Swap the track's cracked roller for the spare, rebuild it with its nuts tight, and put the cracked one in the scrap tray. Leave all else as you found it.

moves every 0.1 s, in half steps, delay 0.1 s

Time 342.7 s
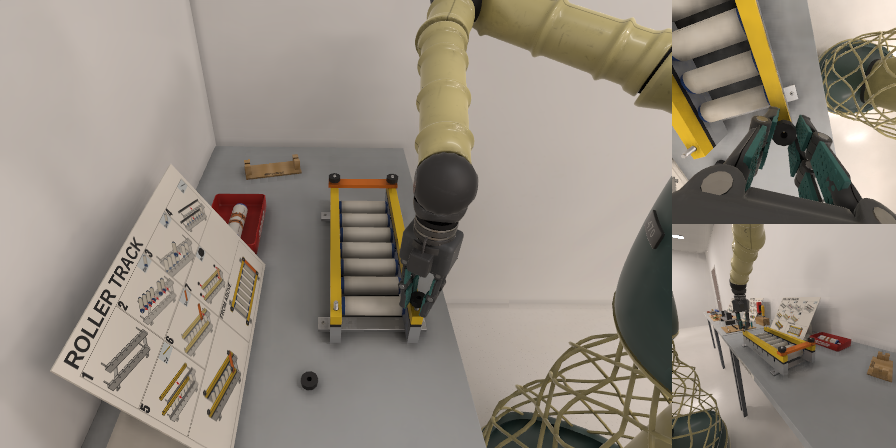C539 R541638369500600499585500447024e563542482

hold
R501508498
R501516498500508500500
R500512500500544500500e498514499
R500504500500582500500e499512502
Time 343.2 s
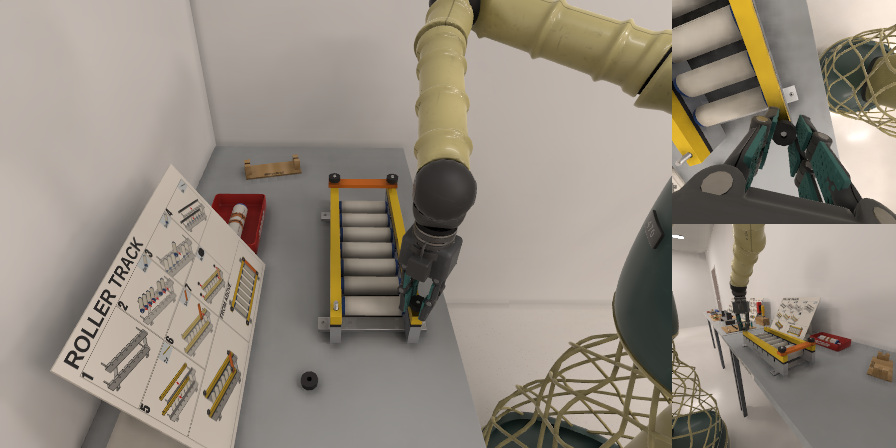C539 R541640369500600499584500445024e563543482

R500504500500598500500e499508502
R500504500500602500500e499506502
R500504500500604500500e499506502
R500504500498604501500e501506502
R500504500498604501500e501506502
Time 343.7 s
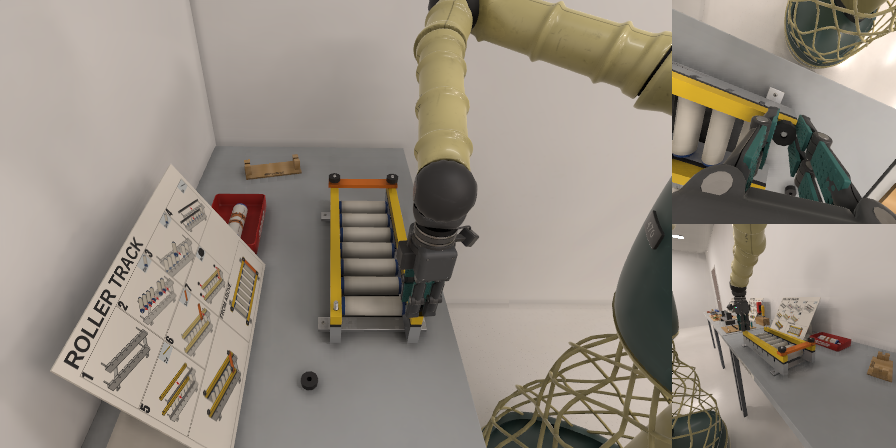C539 R541640369500600500503500400024e562545482

R500504500498604499500e500508500
R500504500498604499500e500510500
R500504500498604501500e501510502
R500504500498604501500e502512507
R500504500498602501500e502512507
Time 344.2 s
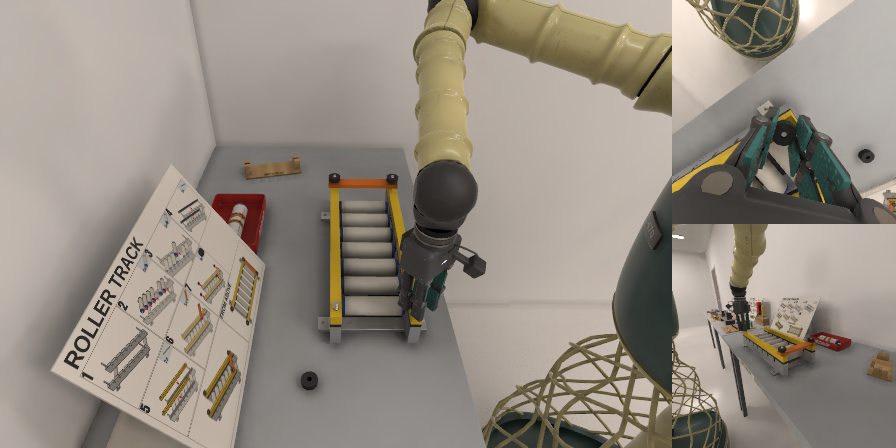C539 R541640369500600501419500442024e562546482

R500504500498604501500e501510502
R500504500498604501500e503510505
R500504500498604501500e503510505
R501504498499602502500e499510502
R501504498499604502500e499510502
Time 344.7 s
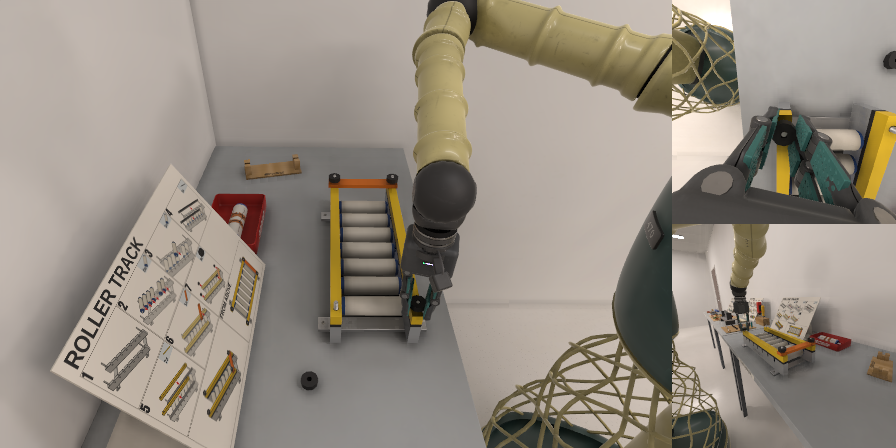C539 R541640369500600501406500534024e562548482

R501504498498604501500e501510502
R501504498498604501500e501510502
R501504498500604500500e499512502
R501504498498602499500e501512502
R501504498498602501500e503510505
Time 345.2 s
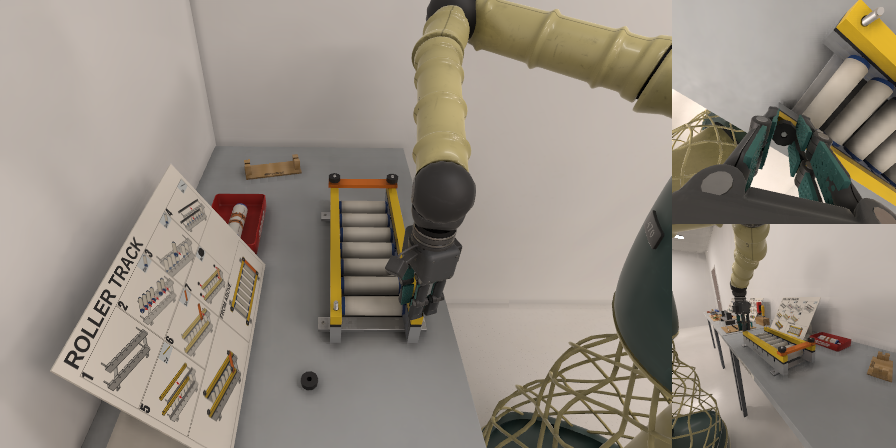C539 R541640369501600501475500597024e562550483

R501504498500604500500e499512502
R500504500498604499500e503512505
R500504500498602501500e503512503
R501504498498604501500e503510505
R500504500498604501500e504512507
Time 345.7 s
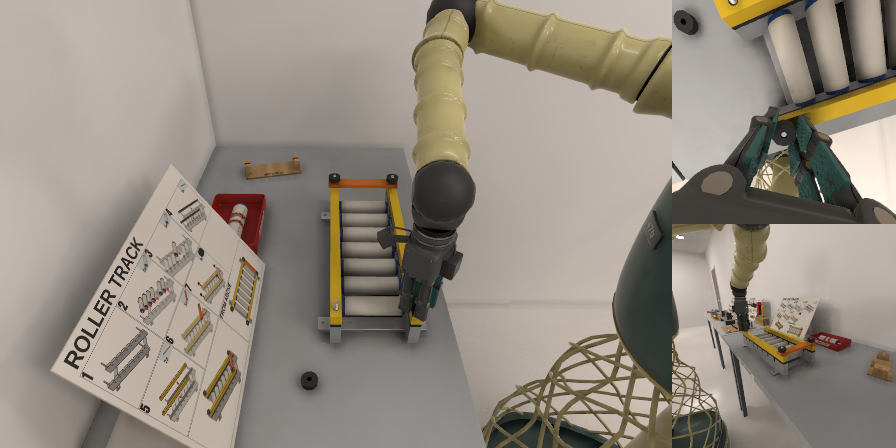C539 R541640369501600500565499576024e563552484

R500504500498596501500e504512507
R500504500498560501500
hold
R500504500500504500500
hold
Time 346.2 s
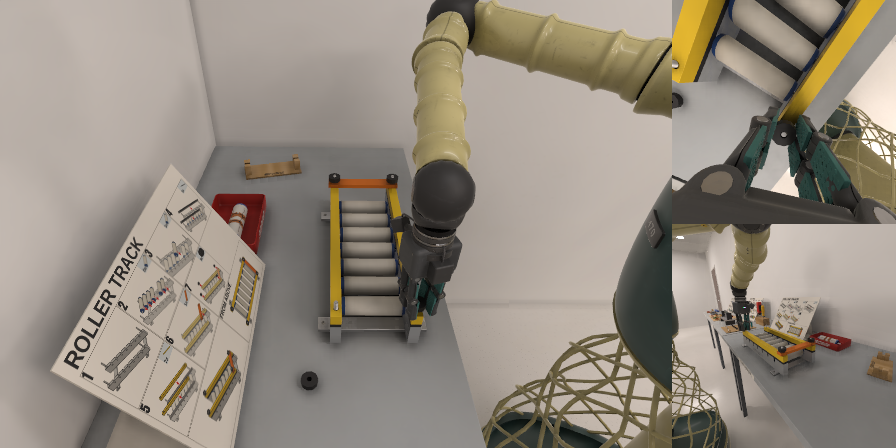C539 R541640369501600500596499530024e563554484

hold
R500504500500500500513
hold
hold
hold
R501498498500494500500
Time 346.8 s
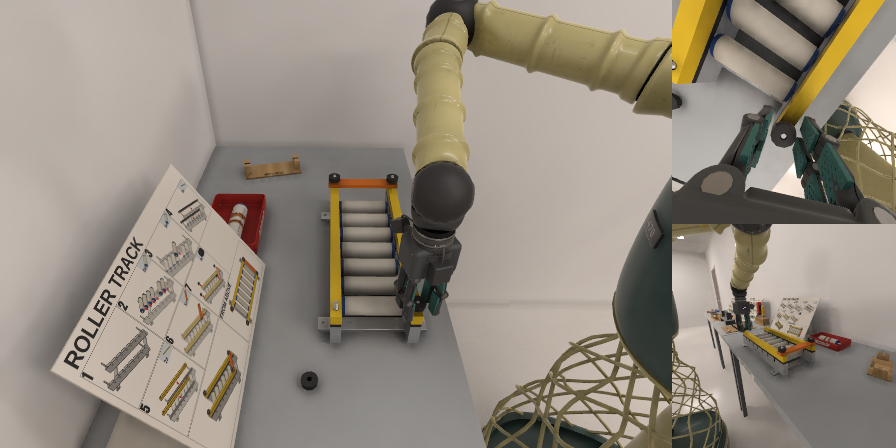C539 R541641369501600500596499529037e563554484

R501498498500456500500e500500500
R500500500500418500500e501498502
R500500500500400500500e500494500
R501498498500398500500e499490498
R501498498500396500500e498490493
